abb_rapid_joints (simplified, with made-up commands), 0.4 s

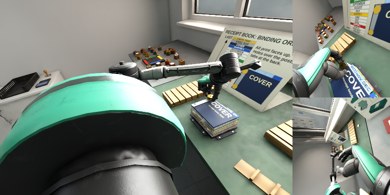R joints 114 86 -97 122 -15 45 -123, 424 -122 1136, -28 93 25, 70 38 -60, 19, tips 15 30 124, 24 64 125, 6 64 125, -10 40 66, -22 39 59. L joints 39 77 -33 110 42 -99 103, 468 481 839, 0 0 -100, -19 -98 0, 28, tips 16 -25 124, 24 -69 125, 6 -68 126, -10 -40 63, -21 -39 57. Torso joints 190. Base. Head 73 34. Camera 112 85 1250, 13 79 -60, 94 -30 -18
T_ROB_R: MoveAbsJ [114.2,86.0,-96.9,122.0,-14.6,44.5,-123.4], v10, fine, tool0;
T_ROB_R: g_MoveTo 19.3;
T_ROB_R: Set_thumb [14.8,29.9,123.8];
T_ROB_R: Set_index [23.9,64.2,125.4];
T_ROB_R: Set_middle [6.1,64.3,125.0];
T_ROB_R: Set_ring [-9.7,40.4,65.8];
T_ROB_R: Set_little [-21.6,38.7,59.4];
T_ROB_L: MoveAbsJ [39.5,76.9,-33.5,109.6,41.8,-98.8,102.6], v10, fine, tool0;
T_ROB_L: g_MoveTo 27.9;
T_ROB_L: Set_thumb [15.6,-25.3,124.4];
T_ROB_L: Set_index [24.1,-68.6,125.5];
T_ROB_L: Set_middle [6.2,-67.8,125.5];
T_ROB_L: Set_ring [-9.9,-40.4,63.4];
T_ROB_L: Set_little [-21.1,-39.4,57.5];
Set_torso [190.2];
Set_base [0.0,0.0,0.0];
Set_head [72.7,34.0];

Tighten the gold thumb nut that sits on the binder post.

T_ROB_R: MoveAbsJ [114.1,86.1,-96.9,122.0,-14.4,44.6,-123.6], v10, fine, tool0;
T_ROB_R: g_MoveTo 19.0;
T_ROB_R: Set_thumb [15.0,30.2,123.9];
T_ROB_R: Set_index [23.8,64.0,125.4];
T_ROB_R: Set_middle [6.1,64.1,125.0];
T_ROB_R: Set_little [-21.3,38.7,59.3];
T_ROB_L: MoveAbsJ [40.4,75.0,-33.8,108.8,40.7,-101.4,103.1], v20, fine, tool0;
T_ROB_L: g_MoveTo 3.8;
T_ROB_L: Set_thumb [16.3,-42.5,120.5];
T_ROB_L: Set_index [23.3,-58.9,124.0];
T_ROB_L: Set_middle [6.4,-59.0,123.0];
T_ROB_L: Set_ring [-9.9,-40.6,63.7];
T_ROB_L: Set_little [-21.0,-39.4,57.1];
Set_base [0.1,0.0,0.0];
Set_head [72.5,34.1];
